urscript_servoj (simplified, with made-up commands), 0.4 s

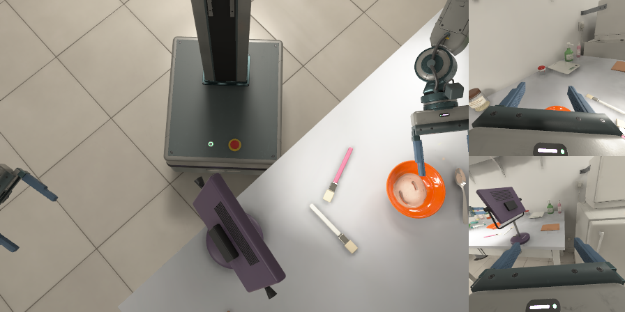R joints -4 37 87 -61 59 -88, 535 -340 195, 53 83 -18, 83 -55 -6, 110. L joints -45 50 113 -80 -31 -68, 395 486 193, 97 14 -19, 9 -96 -26, 87. Torso joints 878. Camera 578 66 1030, -22 -1 -97, -4 100 0
right: servoj([-0.0678, 0.6470, 1.5135, -1.0662, 1.0212, -1.5372])
right: rq_move(0)
left: servoj([-0.7864, 0.8646, 1.9781, -1.3945, -0.5468, -1.1907])
left: rq_move(54)
set_torso([0.878])

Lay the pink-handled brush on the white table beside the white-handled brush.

left: servoj([-0.8141, 0.8495, 1.9493, -1.5000, -0.3065, -1.0553])
left: rq_move(126)
